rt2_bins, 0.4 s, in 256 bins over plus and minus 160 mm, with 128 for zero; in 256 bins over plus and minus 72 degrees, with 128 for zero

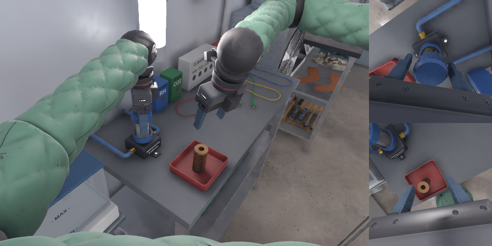R 581 22 162, 24 -7 -97, -29 -96 0, 68. L 755 89 106, 0 0 -100, 76 -65 0, 76. Base. Camera 355 485 562, 42 -65 -64, -81 -58 6

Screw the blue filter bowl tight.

0 128 128 128 128 128 128 97 128 128 128 128 128 144 152 128 128 128
